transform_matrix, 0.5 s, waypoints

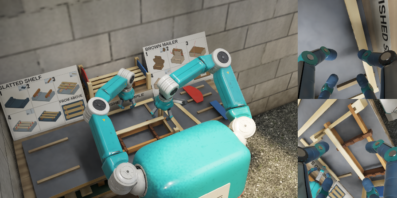R 325 -35 252, 31 -5 -95, -15 98 -10, 75, tips 0 -44 123, 44 0 123, 0 44 123, -44 0 123. L 586 35 121, 18 -4 -98, 89 43 15, 47, tips 0 30 123, 30 0 123, 0 -30 123, -30 0 124. Base. Camera -638 501 1293, 68 -33 -66, -45 -89 -2
right matrix: -0.938 -0.145 0.313 0.325 -0.169 0.984 -0.051 -0.035 -0.301 -0.101 -0.948 0.252; gripper: 0.075; thumb: 0.000 -0.044 0.123; index: 0.044 0.000 0.123; middle: 0.000 0.044 0.123; ring: -0.044 0.000 0.123
left matrix: -0.420 0.889 0.183 0.586 0.900 0.434 -0.042 0.035 -0.116 0.147 -0.982 0.121; gripper: 0.047; thumb: 0.000 0.030 0.123; index: 0.030 0.000 0.123; middle: 0.000 -0.030 0.123; ring: -0.030 0.000 0.124
base: 0.000 0.000 0.000

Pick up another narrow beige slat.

left matrix: -0.667 0.713 0.216 0.622 0.730 0.683 -0.004 0.026 -0.151 0.155 -0.976 0.115; middle: 0.000 -0.031 0.124; ring: -0.030 0.000 0.123
